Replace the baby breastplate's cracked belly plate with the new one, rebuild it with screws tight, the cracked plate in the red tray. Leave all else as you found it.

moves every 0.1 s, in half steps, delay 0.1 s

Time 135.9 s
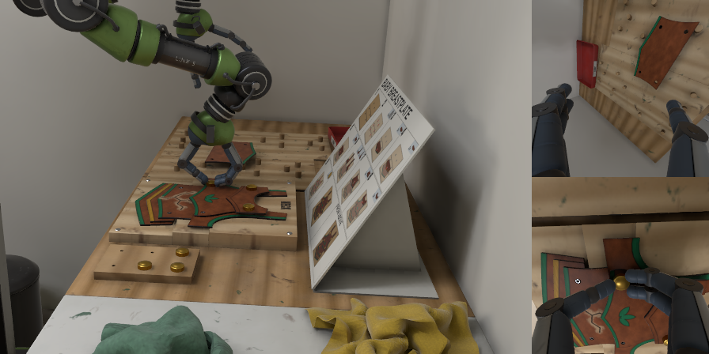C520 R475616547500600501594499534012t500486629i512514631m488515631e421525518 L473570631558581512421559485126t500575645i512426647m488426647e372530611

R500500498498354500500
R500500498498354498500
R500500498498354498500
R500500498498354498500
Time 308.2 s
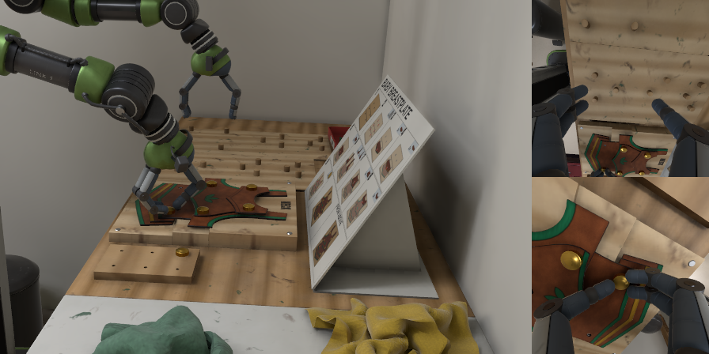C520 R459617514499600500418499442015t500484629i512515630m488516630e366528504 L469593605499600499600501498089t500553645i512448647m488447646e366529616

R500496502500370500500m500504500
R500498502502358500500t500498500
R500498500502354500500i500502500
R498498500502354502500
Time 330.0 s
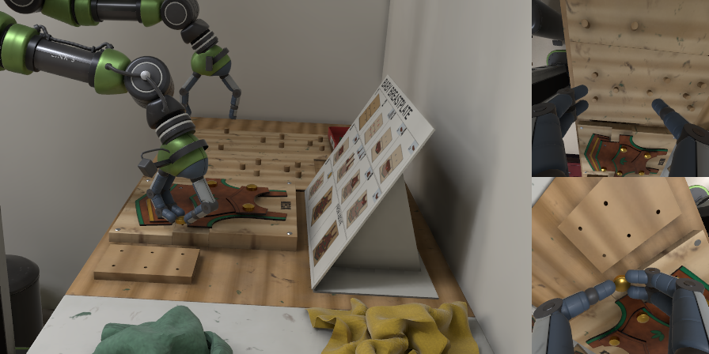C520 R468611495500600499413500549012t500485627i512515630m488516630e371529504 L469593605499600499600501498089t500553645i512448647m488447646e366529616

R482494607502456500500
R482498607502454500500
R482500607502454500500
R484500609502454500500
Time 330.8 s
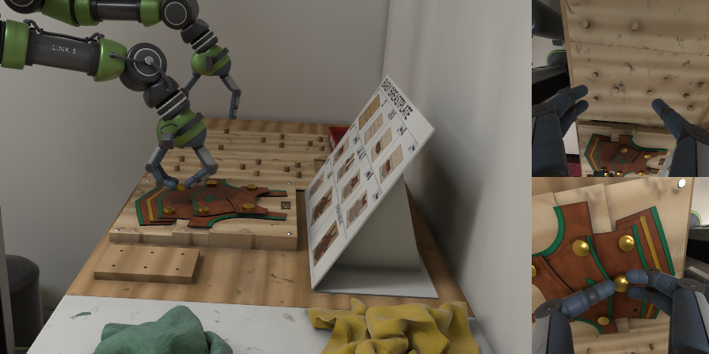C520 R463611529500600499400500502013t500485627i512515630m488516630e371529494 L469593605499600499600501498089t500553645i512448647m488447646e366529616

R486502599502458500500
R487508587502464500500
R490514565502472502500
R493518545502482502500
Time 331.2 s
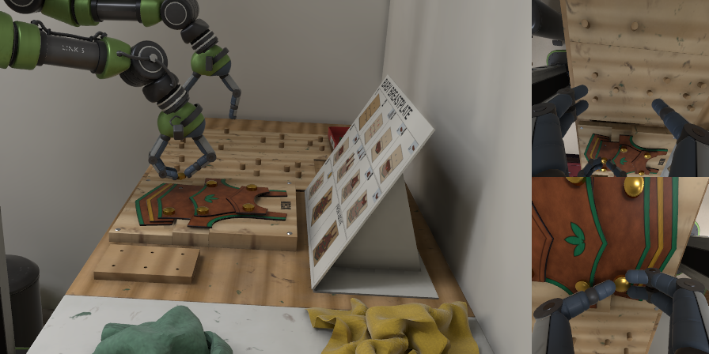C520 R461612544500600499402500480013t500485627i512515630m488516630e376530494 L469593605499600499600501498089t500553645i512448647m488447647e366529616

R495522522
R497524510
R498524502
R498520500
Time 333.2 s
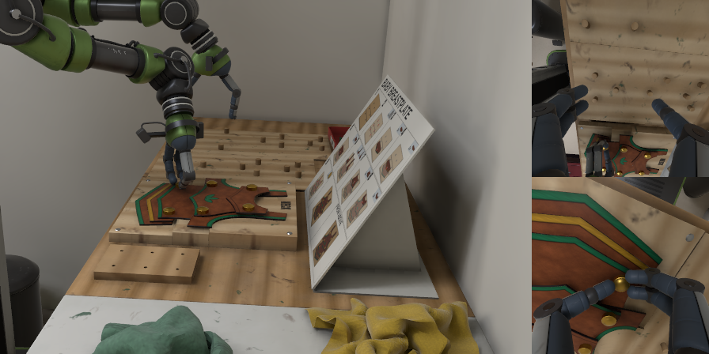C520 R460618546501600501480499598013t500485628i512514629m488515630e397531509 L469593605499600499600501498089t500553645i512448647m488447647e366529616

R496500500500646502500
R496500500500646502500
R496500500500648502500
R496500502500648504500
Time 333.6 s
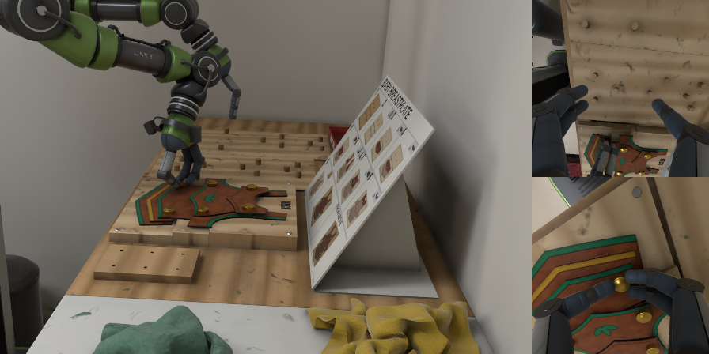C520 R460618546501600501559499581013t500485628i512514629m488515630e405529514 L469593605499600499600501498089t500553645i512448647m488447646e366529616

R496500502500648504500
R496500502502646502500
R498500502502646502500
R498500502502646502500
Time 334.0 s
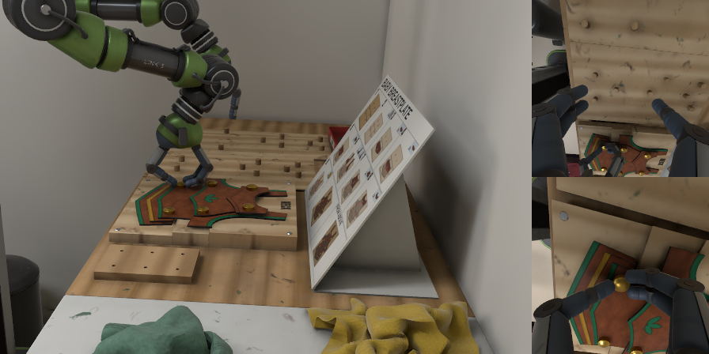C520 R460618547501600500600499499013t500485628i512514629m488515630e406529512 L469593605499600499600501498089t500553645i512448647m488447647e366529616

R498500502502648502500
R498500504502648500500
R498500504502648500500
R500500502502648500500
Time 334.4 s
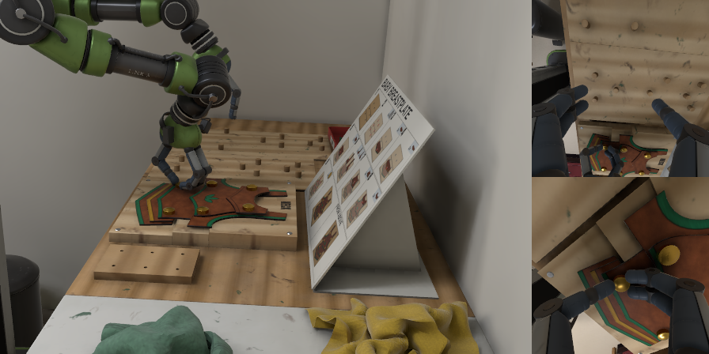C520 R460618547500600499566499425013t500485628i512514629m488516630e398531506 L469593605499600499600501498089t500553645i512448647m488447646e366529616

R500500502502648500500
R500500502502648498500
R500500502502646498500t500505497i500496498
R500502500502636498500
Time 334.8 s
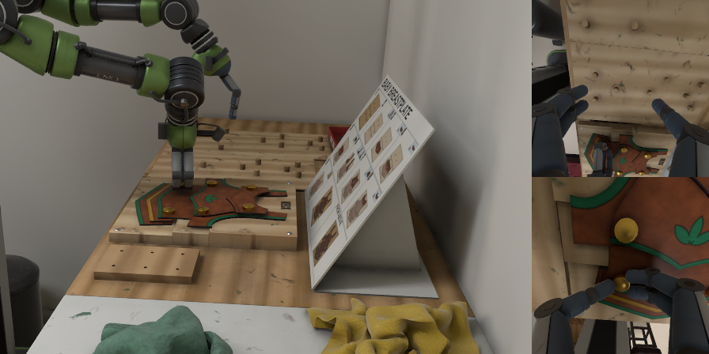C520 R460618547499600498488498401013t500485628i512515629m488516630e385531502 L469593605499600499600501498089t500553645i512448647m488447646e366529616

R500502500502622496500
R498502500502604496500
R498500502502568496500
R498500502502536496500t500506497i500495498m500492496
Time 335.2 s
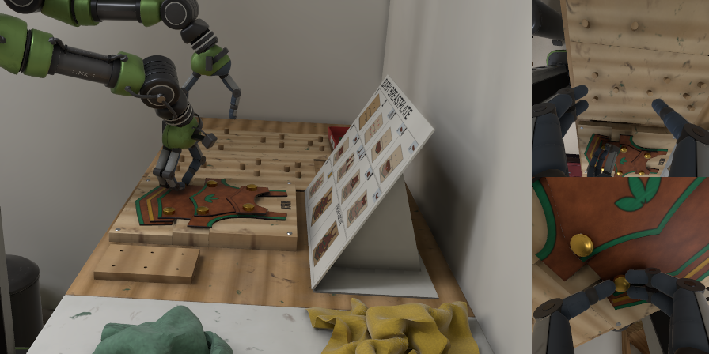C520 R460618547499600499440499420013t500485628i512515629m488515629e378530498 L469593605499600499600501498089t500553645i512448647m488447646e366529616

R500500502502512498500
Rt500507497
hold
Rt500506497
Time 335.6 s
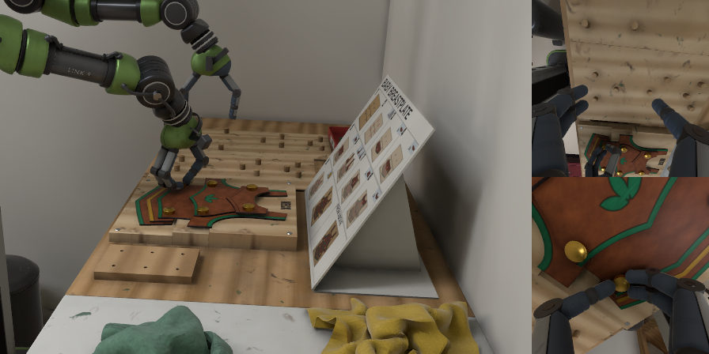C520 R460618547499600500435500424012t500486628i512515629m488516630e378530497 L469593605499600499600501498089t500553645i512448647m488447646e366529616

Rt500503498i500497499m500496498
R498500500500498498500t500499500i500499500m500500499
R498498500500486498500t500498500i500502500m500502500
R498496500500466498500t500497500i500503500m500503500
R498494500498434500500i500503500
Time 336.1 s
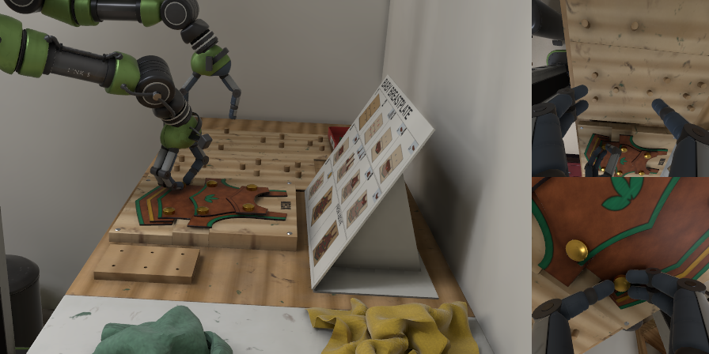C520 R460618547500600500441500420016t500483628i512516629m488517630e378530497 L469593605499600499600501498089t500553645i512448647m488447647e366530616

R498494502500402500500
R498496502500376500500
R498498502502362500500t500498501i500501501
R500498502502356500500i500501501m500501501
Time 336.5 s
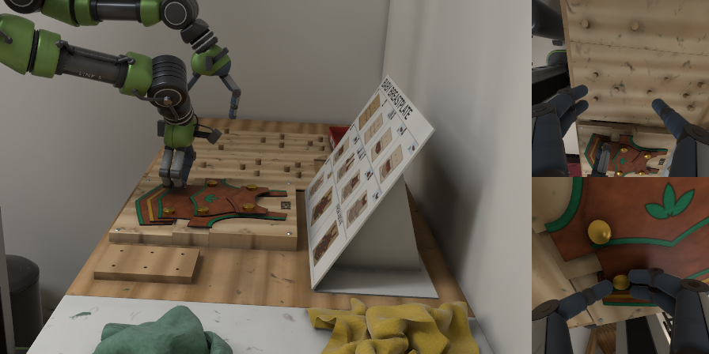C520 R460618547500600499499499400020t500482628i512518629m488519630e384531501 L469593605499600499600501498089t500553645i512448647m488447646e366530616

R500496500502354502500t500498501i500502501
R498496500500354502500t500498501
R498498498500354502500
R496498498498354500500
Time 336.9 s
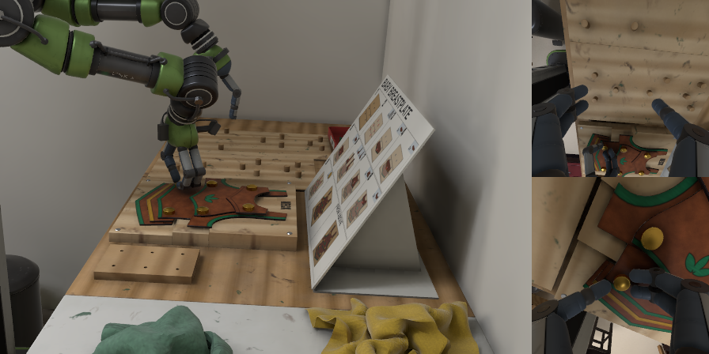C520 R460617547501600500581500441023t500479629i512520630m488519631e397531506 L469593605499600499600501498089t500553645i512448647m488447646e366529616

R498498498498354500500
R498498498498354500500
R498498498498354502500
R498498498498354502500
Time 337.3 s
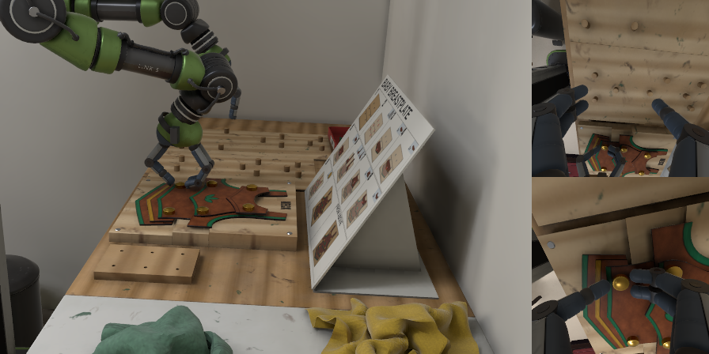C520 R460617547501600501599499510023t500479629i512520630m488519631e405529511 L469593605499600499600501498089t500553645i512448647m488447647e366529616

R498498498498354502500
R498498498498354500500
R500498498498354500500
R500498498500354500500
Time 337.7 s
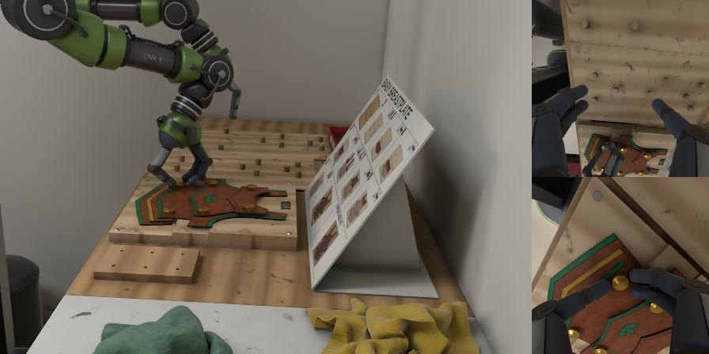C520 R460617547500600501550499587023t500479629i512520630m488519631e405529514 L469593605499600499600501498089t500553645i512448647m488447646e366529616

R498498498498354500500
R498498498498354500500
R498498498498354500500
R500500498500354500500
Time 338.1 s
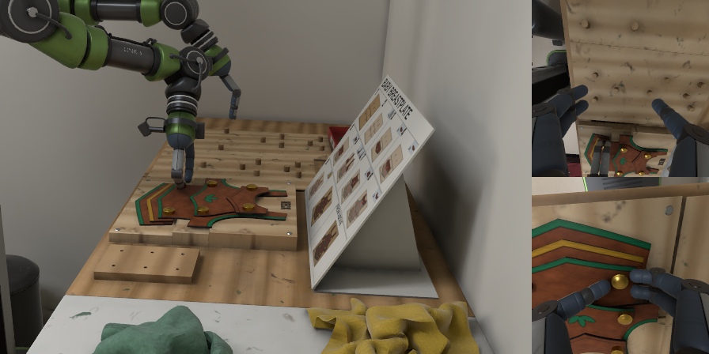C520 R460617547499600500468499595023t500479629i512520630m488519631e397531510 L469593605499600499600501498089t500553645i512448647m488447646e366529616

R500500498500354498500
R498498500500354498500
R498498500500354498500
R498500500502362498500
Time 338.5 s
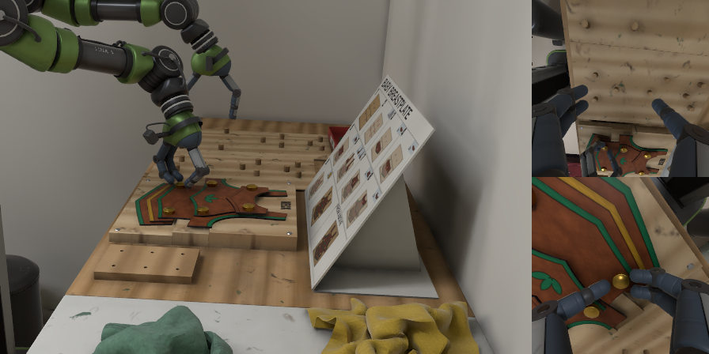C520 R460617547499600499413499549023t500479629i512520630m488519631e387531500 L469593605499600499600501498089t500553645i512448647m488447646e366529616

R498504500502374498500
R498506500502386498500
R498504500502418498500
R500502498502454498500
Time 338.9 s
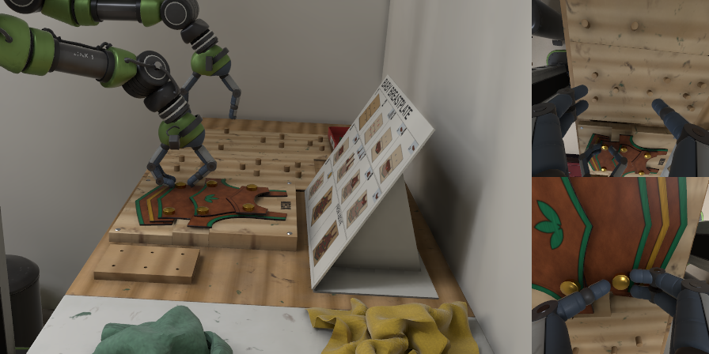C520 R460618547499600499401499483023t500479629i512520630m488519631e380530495 L469593605499600499600501498089t500553645i512448647m488447646e366529616

R500498500
hold
hold
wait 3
R498500498
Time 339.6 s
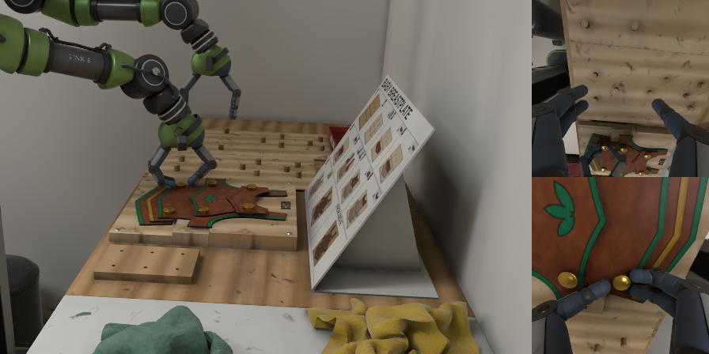C520 R460618547500600500403500476023t500479629i512520630m488519631e379530495 L469593605499600499600501498089t500553645i512448647m488447646e366529616

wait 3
R498500498t500505500i500495500m500495500
R498500496500502500500
R498500496500506500500t500505500m500495500
R498498498500510500500i500495500m500495500
R496498498500526500500t500499500i500495500m500500499
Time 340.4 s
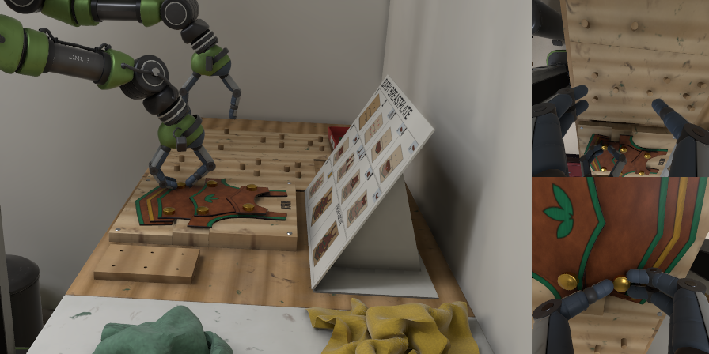C520 R460618546500600500402500479015t500483630i512515630m488515631e379530495 L469593605499600499600501498089t500553645i512448647m488447646e366529616

R498498498500546500500m500501500
R498500498500580500500t500503499i500500499m500498499
R500498500500612500500t500506497i500500499m500496499
R500498500500634500500t500505498i500501500m500497499
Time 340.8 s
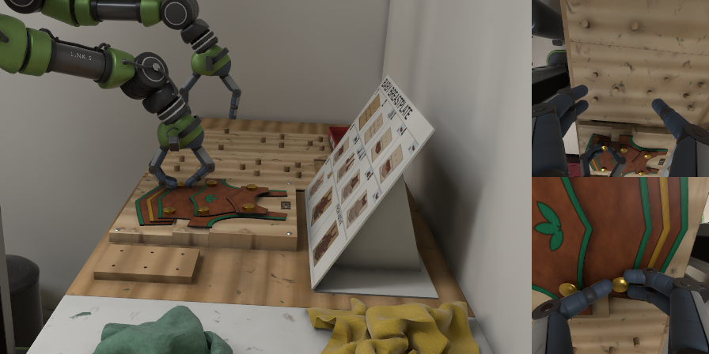C520 R460618546499600500400499508014t500482630i512513630m488515631e382531497 L469593605499600499600501498089t500553645i512448647m488447646e366529616

R500498498498644498500m500497499
R500498498498646498500t500504498i500499499m500496498
R498498498498646500500t500505498m500495498
R498498498498646500500i500498499
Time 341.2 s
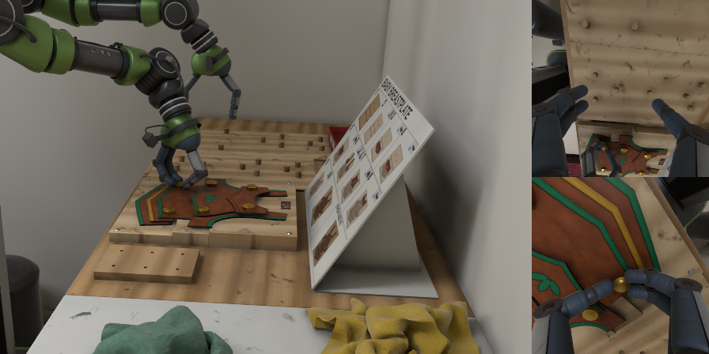C520 R460618546500600501446499584014t500484629i512514630m488516631e392531505 L469593605499600499600501498089t500553645i512448647m488447646e366529616

R498498498500646502500i500497498m500494497
R498498498498644502500t500505498m500493497
R498498498500644502500
R496498498500646502500
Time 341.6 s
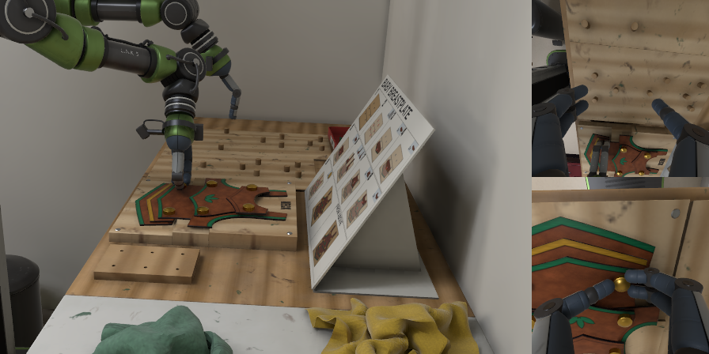C520 R460618546501600501515499599013t500485629i512514630m488516631e401530513 L469593605499600499600501498089t500553645i512448647m488447646e366529616

R496498498500646502500
R496498500500646502500
R498500500500646502500
R498500500502646502500
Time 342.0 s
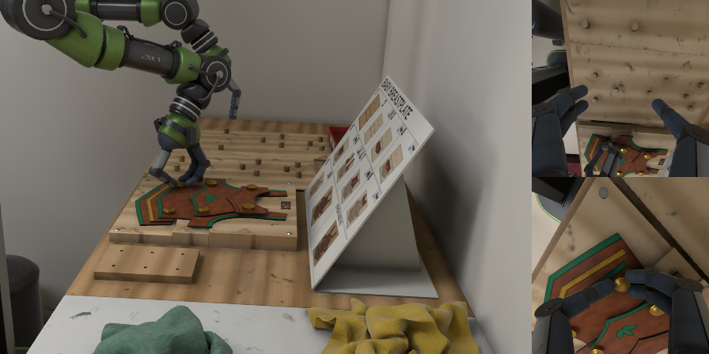C520 R460618546501600499589500546013t500485629i512514630m488516631e406529513 L469593605499600499600501498089t500553645i512448647m488447646e366529616

R498500500502646500500
R498498500502648500500
R498498500502648500500
R498498500504648500500
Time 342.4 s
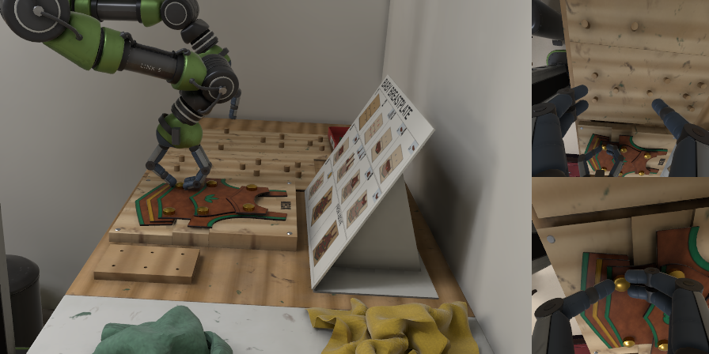C520 R460618547500600498594499465013t500485629i512514630m488516631e403530509 L469593605499600499600501498089t500553645i512448647m488447646e366529616

R498500500504648500500
R498500500504648498500
R498498500502648498500
R498498498502648498500
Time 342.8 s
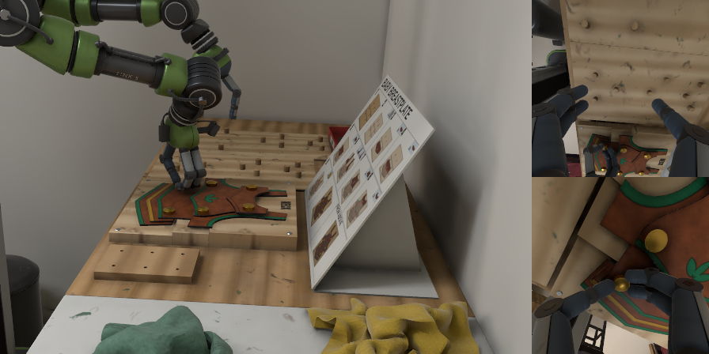C520 R460618547500600499546499411013t500485629i512514630m488516631e391531504 L469593605499600499600501498089t500553645i512448647m488447646e366529616

R498498498502646498500
R498500498502636498500
R498500498502626496500
R498500498502602496500
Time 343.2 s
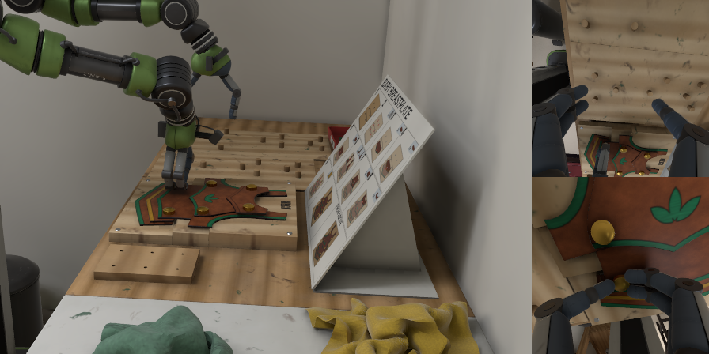C520 R460618547498600498460498409013t500484629i512514630m488515631e380530499 L469593605499600499600501498089t500553645i512448647m488447647e366529616

R498500500504564496500t500504498i500497499m500493496
hold
hold
R498500500
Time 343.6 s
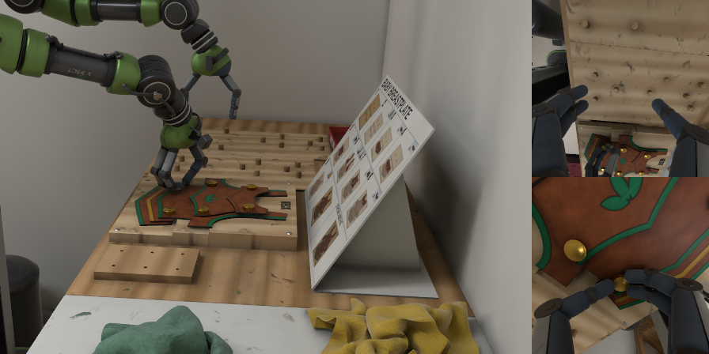C520 R460618546499600500436499423013t500484629i512514630m488515631e378530497 L469593605499600499600501498089t500553645i512448647m488447646e366529616

hold
Rt500503498i500498499m500495496
R498498500500500498500t500501500i500499500m500498499
R498498500500496498500t500499500i500501500m500501500
R498494500500482498500t500498500i500502500m500502500
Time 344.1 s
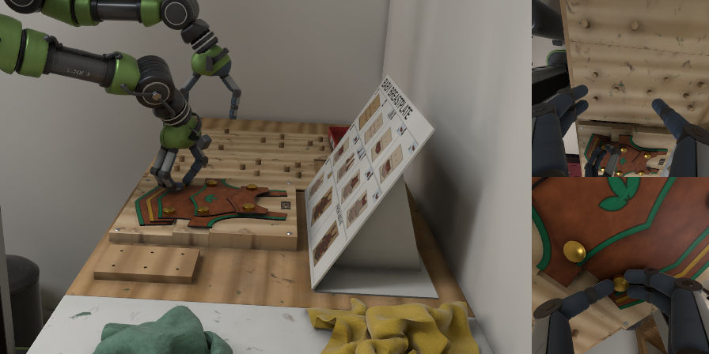C520 R460618547499600500436499423014t500484629i512514630m488515631e378530497 L469593605499600499600501498089t500553645i512448647m488447646e366530616

R498494500500460498500t500497500i500504500m500504500
R498494500500426498500t500496500i500505500m500505500
R500496500500394500500
R500496502502370500500
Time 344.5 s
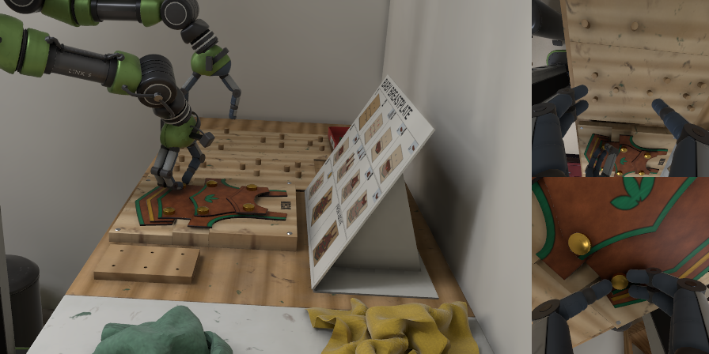C520 R460618546500600499459499409021t500480629i512518630m488519631e380530499 L469593605499600499600501498089t500553645i512448647m488447647e366530616

R500496502502360500500
R500496502502356500500i500501500
R498498500502354500500
R498498500500354502500
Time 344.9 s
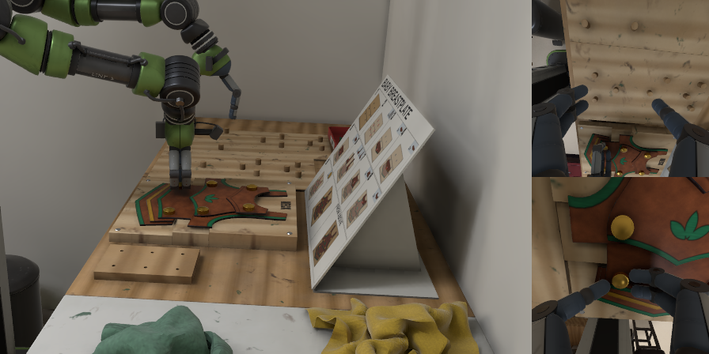C520 R460617547501600500546499411024t500479629i512519630m488520631e391531504 L469593605499600499600501498089t500553645i512448647m488447646e366529616

R498498498500354502500
R498498498498354502500
R498498498498354502500
R498498498498354500500
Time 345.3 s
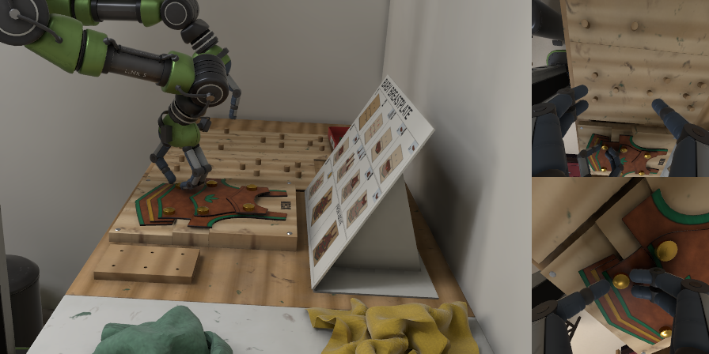C520 R460617546501600500594499465024t500479629i512520630m488520631e403530509 L469593605499600499600501498089t500553645i512448647m488447646e366529616

R498498498498354500500
R498498498498354500500
R498498498498354500500
R498498498498354502500
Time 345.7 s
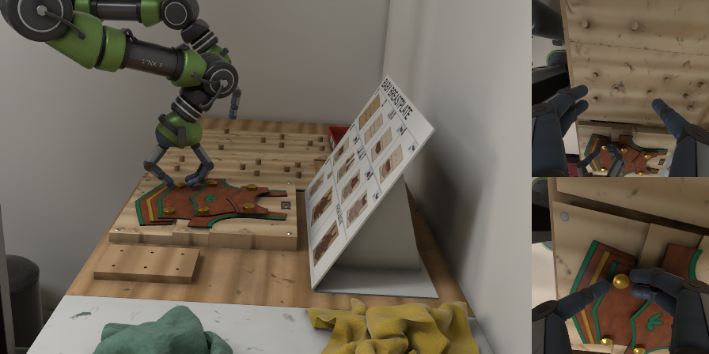C520 R460617546501600501583499556024t500479629i512520630m488520631e406529513 L469593605499600499600501498089t500553645i512448647m488447646e366529616

R498500498498354502500
R500498498498354500500
R500498498498354500500
R500498498500354500500
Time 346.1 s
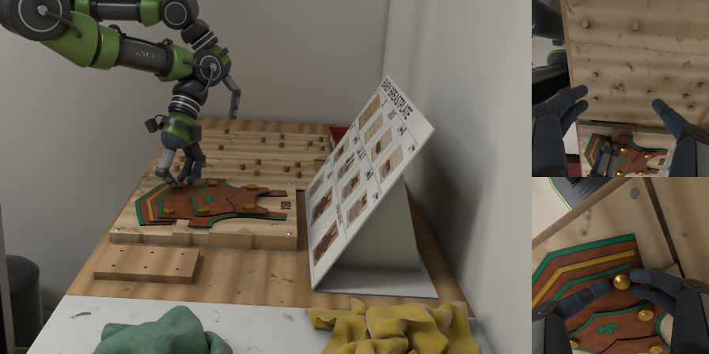C520 R460617546500600501524499597024t500479629i512520630m488520631e400530512 L469593605499600499600501498089t500553645i512448647m488447646e366529616

R498498498500354500500
R498500498500354500500
R498498500500354498500
R498500500500354498500
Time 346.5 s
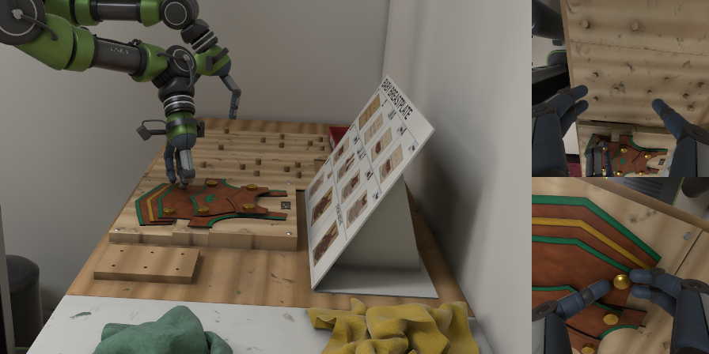C520 R460617546499600500435499576024t500479629i512520630m488520631e391531504 L469593605499600499600501498089t500553645i512448647m488447646e366529616

R498500500502356498500
R498502500502366498500
R498502500502378498500
R498504500502396498500
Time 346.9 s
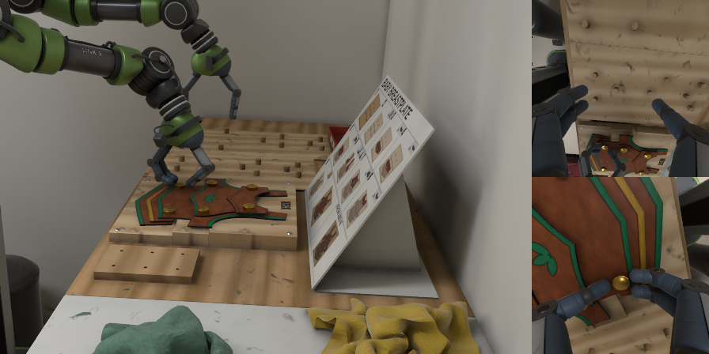C520 R460617546498600499401499516024t500479629i512520630m488520631e382530496 L469593605499600499600501498089t500553645i512448647m488447647e366530616

R500504500502428498500
hold
hold
hold
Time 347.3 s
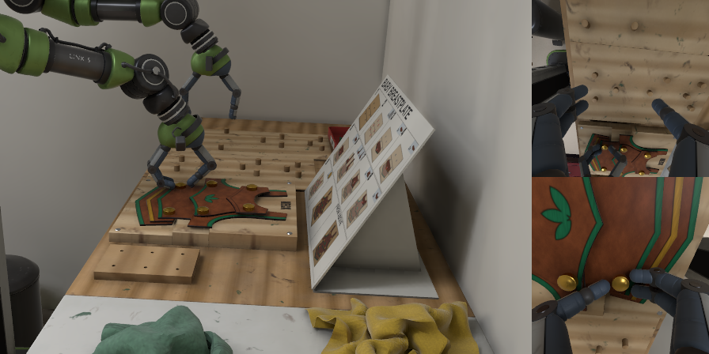C520 R460618546500600500403499476024t500479629i512520630m488520631e379530495 L469593605499600499600501498089t500553645i512448647m488447646e366529616

hold
hold
Rt500505500i500495500m500494499
R498498500500502498500
R498498500500506498500t500505500
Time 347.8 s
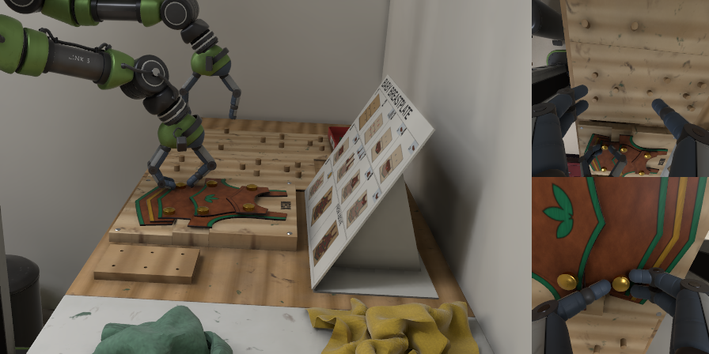C520 R460618546500600500403500476018t500482629i512517630m488517631e379530495 L469593605499600499600501498089t500553645i512448647m488447646e366529616

R498498500500510500500t500505500i500495500m500495500
R498500498500526500500t500500499i500495500m500495500
R498500498500546500500t500499500i500495500m500501500
R498500498500580500500t500503498i500499499m500499499
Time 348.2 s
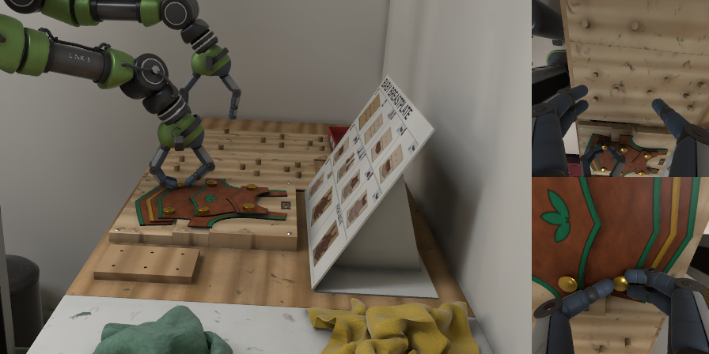C520 R460618546500600500401500489014t500482630i512513631m488514631e379530495 L469593605499600499600501498089t500553645i512448647m488447646e366529616

R500500500500612500500t500507498i500500499m500498499
R500500500500634500500t500509496i500499498m500496498
R500498498498644498500t500506497
R498498498498646498500t500506497i500497498
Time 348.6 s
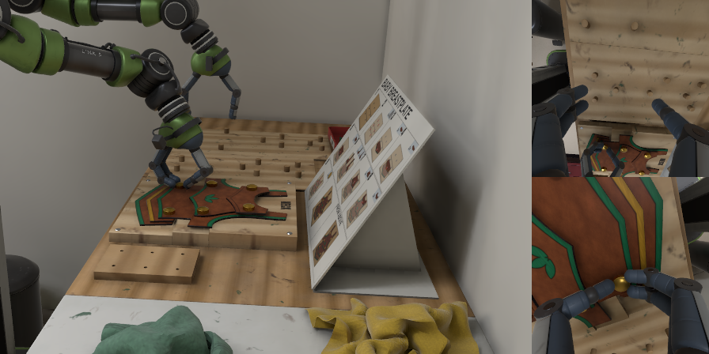C520 R460618546499600501416499554013t500485629i512514630m488516631e387531500 L469593605499600499600501498089t500553645i512448647m488447647e366529616

R498498498498646500500
R498500498500646500500t500505498m500494497
R498498498500646500500i500496498
R498498498498646502500
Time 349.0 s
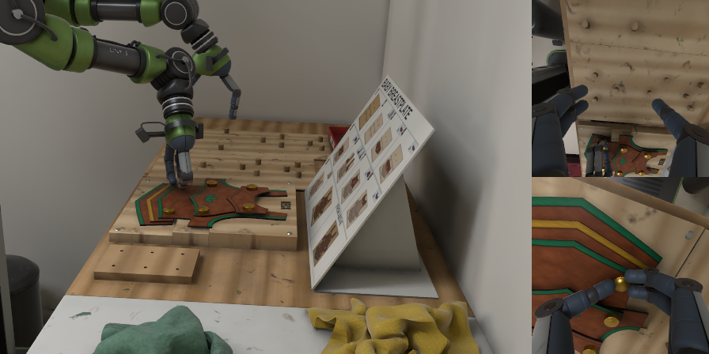C520 R460618546501600501485499599012t500485629i512514630m488516631e397531509 L469593605499600499600501498089t500553645i512448647m488447647e366529616

R498498500498644502500
R498500500500644502500
R498500500500646502500
R498500498502646502500
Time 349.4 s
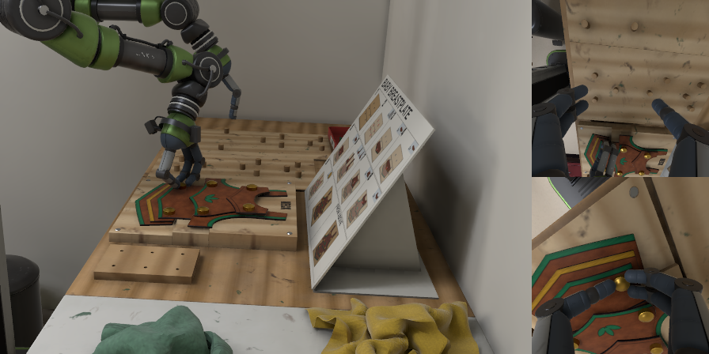C520 R460618546501600499570500571012t500486629i512514630m488516631e405529514 L469593605499600499600501498089t500553645i512448647m488447646e366529616

R498500500502646502500
R498500500502646500500
R498500500502646500500
R498500500502648500500
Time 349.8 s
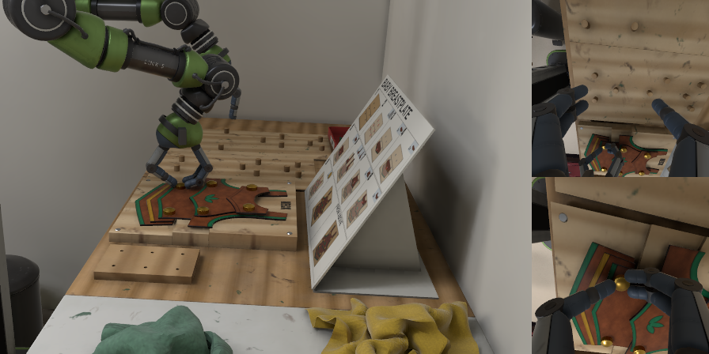C520 R460618547501600499600499506012t500486629i512514630m488516631e406529512 L469593605499600499600501498089t500553645i512448647m488447647e366529616

R498500500502648500500
R498500500502648500500
R498500500504648500500t500503499
R498500500504648498500
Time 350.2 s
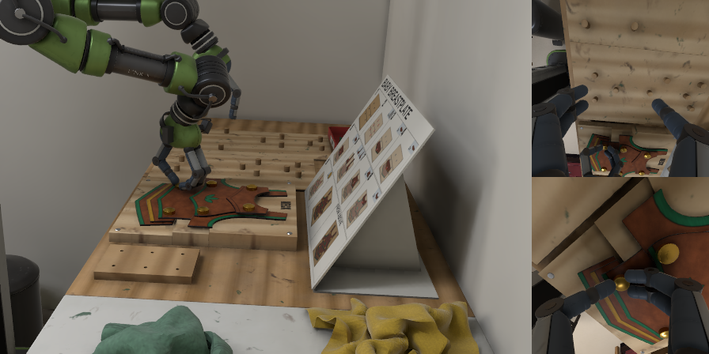C520 R460618547500600498572499430012t500486629i512514630m488515631e397531506 L469593605499600499600501498089t500553645i512448647m488447647e366529616

R498500498504648498500
R498500498502648498500
R498500498502646498500
R498500498502636498500
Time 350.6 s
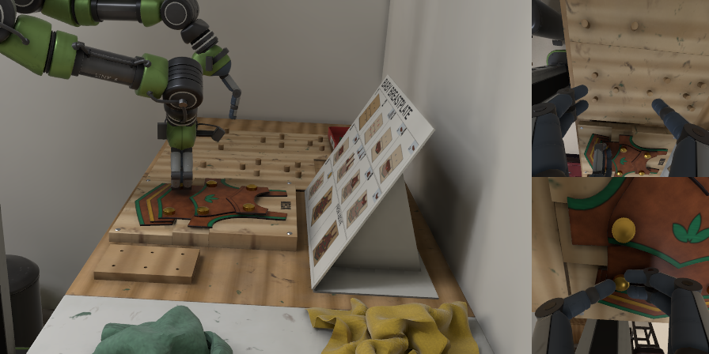C520 R460618547499600499496499400012t500486629i512513630m488515631e385531501 L469593605499600499600501498089t500553645i512448647m488447646e366529616

R498500498502626496500
R498500498502602496500
R498500500502564496500
Rt500502500i500497498
